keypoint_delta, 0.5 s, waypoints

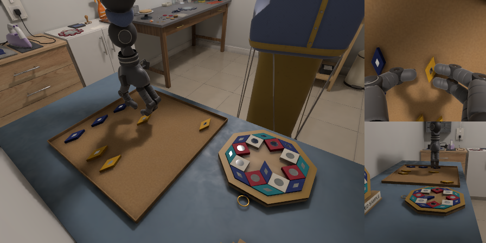R -172 418 574, 0 100 0, 85 0 -53, 32, tips 0 -29 159, 15 26 160, -15 27 160. Camera 461, -3 64 77, 100 5 0

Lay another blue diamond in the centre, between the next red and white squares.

R410520564503500503492501502t500500500i500500500m500500500
